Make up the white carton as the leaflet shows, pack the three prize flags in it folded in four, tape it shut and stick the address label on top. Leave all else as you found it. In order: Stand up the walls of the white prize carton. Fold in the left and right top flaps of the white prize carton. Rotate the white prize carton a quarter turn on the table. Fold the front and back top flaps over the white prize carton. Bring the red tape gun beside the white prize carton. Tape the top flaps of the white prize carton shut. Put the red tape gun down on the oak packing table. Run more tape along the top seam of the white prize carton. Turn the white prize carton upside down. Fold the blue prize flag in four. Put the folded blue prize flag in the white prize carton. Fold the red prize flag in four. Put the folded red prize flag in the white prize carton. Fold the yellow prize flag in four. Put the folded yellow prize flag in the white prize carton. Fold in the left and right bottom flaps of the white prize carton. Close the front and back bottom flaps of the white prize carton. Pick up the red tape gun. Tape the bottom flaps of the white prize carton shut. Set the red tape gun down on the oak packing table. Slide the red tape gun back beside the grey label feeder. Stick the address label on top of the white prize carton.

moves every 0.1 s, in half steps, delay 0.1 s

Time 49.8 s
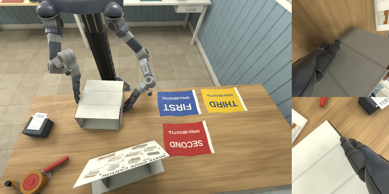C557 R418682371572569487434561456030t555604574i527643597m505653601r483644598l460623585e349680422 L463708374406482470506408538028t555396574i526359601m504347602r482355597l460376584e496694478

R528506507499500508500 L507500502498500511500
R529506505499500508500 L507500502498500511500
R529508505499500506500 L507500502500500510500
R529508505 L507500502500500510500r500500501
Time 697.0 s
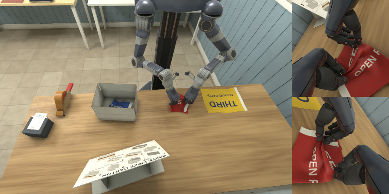C557 R556726386500600500566500425000t515537626i522551626m504552627r487547622l472549609e488698460 L581725388500600500559500581001t516465625i520448626m503450626r487453622l472451609e656674460

R498466501498494501500 L501470502
R497468502500494500500 L501472502
R496480501 L500484503e506488491
hold
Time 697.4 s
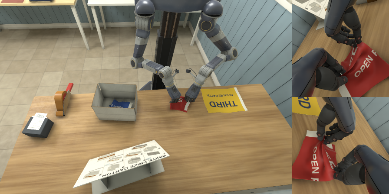C557 R556719386500600500570500428000t515537626i522551626m504552627r487547622l472549609e487697456 L581719388500600500559500581001t516465625i520448626m503450626r487453622l472451609e657672459

hold
R498500501
hold
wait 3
R499514498 L500516497500508500500
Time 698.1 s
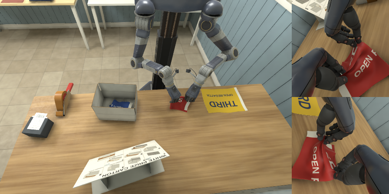C557 R556719386500600500570500428000t515537626i522551626m504552627r487547622l472549609e487696455 L581719388500600500559500581001t516465625i520448626m503450626r487453622l472451609e657671458

R499530496500502500500 L501532494500516500500
R499536496500504500500 L501538494500518500500
R501538494 L501538494500518500500i500513495
R500538493498502501500 L501538494500518500500
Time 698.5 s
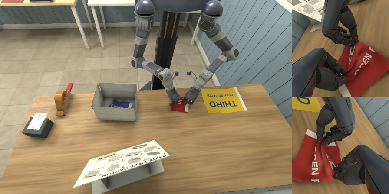C557 R556726385500600501568501427000t515537626i522551626m504552627r487547622l472549609e487697458 L581727386500600500569500573001t516465625i521448626m503450626r487453622l472451609e658670456

R499534496498504501500t501521493 L501536494499516498500
R500520500t501514495i499496498m500499498r500505500l499505501 L500522497499510498500
R498506501t500500498i500509501m500508499r500510500l499511501
Rt500490499i499515501m500515500r500518500l500515501
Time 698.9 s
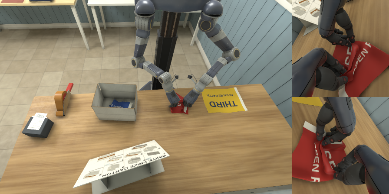C557 R556731384499600500567501426000t515537626i521551626m504553626r487549622l471552609e488697459 L581731385500600500574500567001t517465625i523448626m503450626r487453622l472451609e658669454

Rt500488499i500516500m500514500r500513500l501515500
Rm500508500r501509500
Ri500505498r500505500l501505499
Rt500499500i500501499
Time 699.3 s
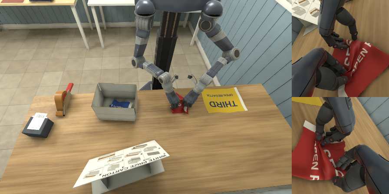C557 R556731384499600500567501426026t515527624i521567626m504568626r488565622l472569610e488697459 L581732385501600500574500567001t517465625i522448626m503450626r487453622l472451609e658669454

Rr500502500
hold
R500498503t500497500i500504500m500503500r500504500l500504500
R497486502500510500500t500491500i500509500m500509500r500509500l500509500
R495474504500520500500
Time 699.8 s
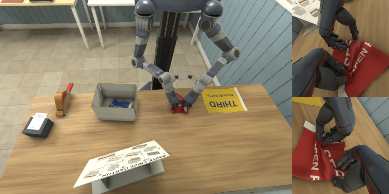C557 R556731384499600500566501425030t515525625i521569625m504570626r487570622l472572609e488697459 L581732385500600500574500567001t517465625i522448626m503450626r487453622l472451609e658669454

R496474508500524500500
R496480511500524500500
R498484514499524498500
R499490516500522500500
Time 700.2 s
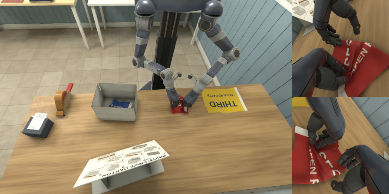C557 R555726385500600500551500414044t515517625i521576625m504577626r487577622l472578609e489698460 L581732386500600500574500567001t517465625i522448626m503450626r487453622l472451609e658669454

R500494510500514500500
hold
hold
hold
R506504511t500504500i500499500m500499500r500496500l500497500
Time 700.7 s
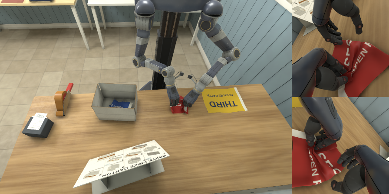C557 R556725387500600500544500410044t515517625i521576625m504577626r487577622l472578609e491698462 L581732385500600500574500567001t517465625i522448626m503450626r487453622l472451609e658669454

R512508519t500508499i500497500m500497499
R514510522t500503500i500499500m500499500
R513510520t500506499i500497500m500498500
R507506512t500498500i500498500m500498500
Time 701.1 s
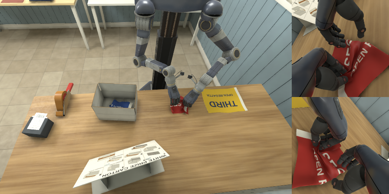C557 R558726390500600500544500410037t515523624i521574625m504575625r487573622l472576609e491699464 L581732386500600500574500567001t517465625i522448626m503450626r487453622l472451609e658669454

Rt500504500i500498500
Rt500497501
hold
R500500503t500497500
R500510503
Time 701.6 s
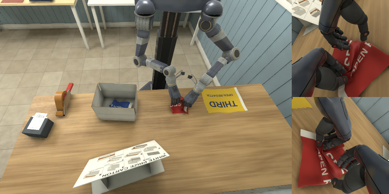C557 R559727391500600500544500410035t515522625i521572625m504573625r487573622l472575609e492699465 L581732385500600500574500567001t517465625i522448626m503450626r487453622l472451609e658669454

R500522503
R500528503
R500526503
R500514503
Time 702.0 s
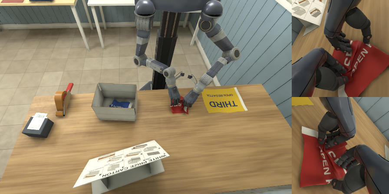C557 R559731392500600500544500410036t515521624i521572625m504573625r487573622l472575609e492699467 L581732386500600500574500567001t517465625i522448626m503450626r487453622l472451609e658669454

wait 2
Ri500501500
hold
R498502501
hold
Rt500505500i500496500m500496500r500494500l500494500
hold
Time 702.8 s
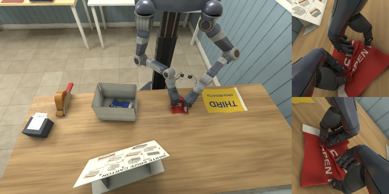C557 R559733391500600500544500410036t515521624i521572625m504573625r487573622l472575609e492699468 L581732386500600500574500567001t517465625i522448626m503450626r487453622l472451609e658669454

Ri500496500m500496500r500494500l500495500
Rt500504500i500496500m500496500r500494500l500495500
R498502504t500504500i500496500m500496500r500494500l500495500
Rt500504500i500496500m500496500r500494500l500495500
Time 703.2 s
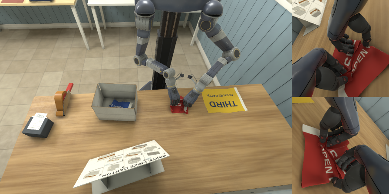C557 R559733391500600500544500410027t515526624i521568625m504568625r487565622l472568609e492699468 L581732386500600500574500567001t517465625i522448626m503450626r487453622l472451609e658669454

Rt500504500i500496500m500496500r500494500l500495500
Rt500504500i500496500m500496500r500494500l500495500
Rt500504500i500495500m500496500r500494500l500495500
Rt500505500i500495500m500496500r500494499l501495500
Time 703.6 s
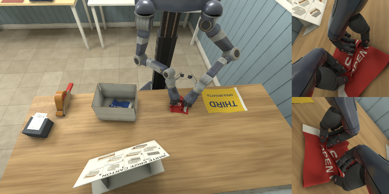C557 R559733392500600500544500410017t515531624i521564625m504563625r487557622l472562609e492699469 L581732386500600500574500567001t517465625i522448626m503450626r487453622l472451609e658669454

Rt500505500i500495500m500496500r500494499l501495500
Rt500505500i500494500m500496501r500494500l500495500
Rt500505500i500494500m500496501r500495500l500495500
Rt500506500i500493500m500495500l500495500
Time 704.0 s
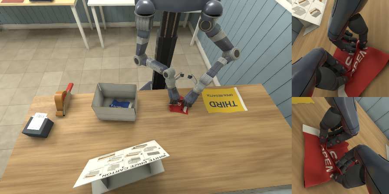C557 R559733392500600500544499410008t515536625i521560626m504558625r487550622l473555609e492699468 L581732386500600500574500567001t517465625i522448626m503450626r487453622l472451609e658669454

R498502501t500506499i500492499m500494499l500495500
Rt500508499i500491498m500494499
Rt500505499i500495498m500493499
Rt500504499i499496499m500493499
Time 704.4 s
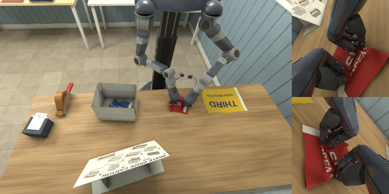C557 R559733391500600500544500410002t515538626i522555627m504554626r487547621l472549609e492699468 L581732386500600500574500567001t517465625i523448626m503450626r487453622l472451609e658669454

R498502504t500509497i499493498m500497498
Rt501515495i499490497m500497497
R497502502t501521493i499487496m501495497
hold
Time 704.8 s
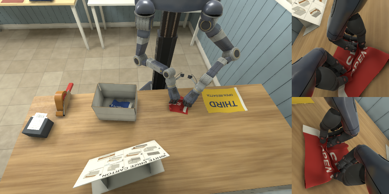C557 R560733392500600500544500410001t515538626i522555627m504553626r487547621l472549609e492699468 L581732386500600500574500567001t517465625i523448626m503450626r487453622l472451609e658669454

hold
hold
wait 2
R496494498501494502500 L501494504500496500500
R495486496501486502500 L500486507500490500500
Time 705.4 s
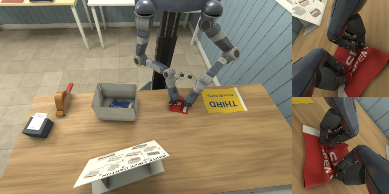C557 R559733392500600500544500410001t515538626i522554627m504553627r487547621l472549609e492699468 L581732386500600500574500567001t517465625i523448626m503450626r487453622l472451609e657669454

R492480493500484500500 L499482506500486500500
R492478493500486500500 L499482506500486500500
R492474493500486500500 L499476506500490500500
R493468490498486501500 L499470506500490500500
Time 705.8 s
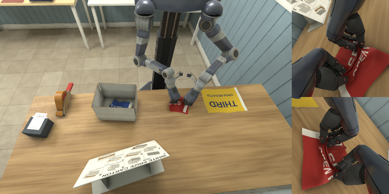C557 R559729390500600501553501415001t516538626i522554627m505554627r487547621l472549609e491699465 L581728387500600500568500574001t517465625i523448626m503450626r487453622l472451609e657671457

R492466489498486501500 L498470504499490498500e503496498
R492466489500486500500 L496470505499492498500
R492466489500486500500 L496468505500492500500
R493468490500486500500 L499470506500492500500
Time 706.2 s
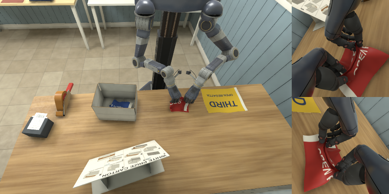C557 R558722388500600500562500422001t516538626i522554627m505554627r487547621l472549609e490698459 L581722388500600500562500578001t517465625i523448626m503450626r487453622l472451609e657671457

R494478495 L501482504
L500494503
hold
hold
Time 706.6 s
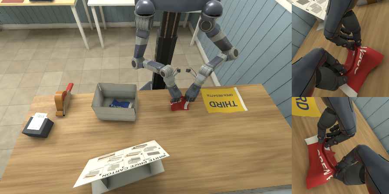C557 R557718387500600501567501426001t516538626i522554627m505554627r487547621l472549609e488697455 L580718388500600500559500581001t517465625i523448626m503450626r487453622l472451609e657671457

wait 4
R497468500498498501500 L500470503
R497438500 L500440503
R497428500500498500500 L500428503
R497428500500496500500 L500428503502500499500
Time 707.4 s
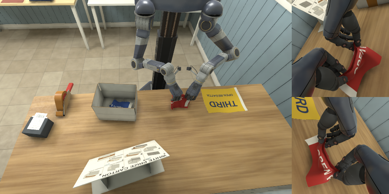C557 R558711387500600500567500426001t516538626i522554627m505554627r487547621l472549609e488695451 L580711388500600500559500581001t517465625i523448626m503450626r487453622l472451609e658669456

R496426498 L498428501e510464467
R498426497503498500500 L497430500503500500500e508460464
R498426494506498501500 L498430497506500501500
R497428492508500501500 L499428496507502500500
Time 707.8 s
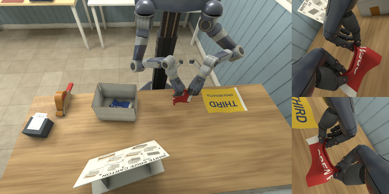C557 R558696386500600501569501428001t516538626i522554627m505554627r487547621l472549609e487690439 L580696388500600501558500581001t516465625i523448626m503450626r487453622l472451609e660662449

R498428491508500501500e505452431 L500428493509502498500
R498426491508500501500 L500430493510500500500
R497426492508500501500 L500428493508500501500
R497426492508500501500 L500428493508502501500e495450464
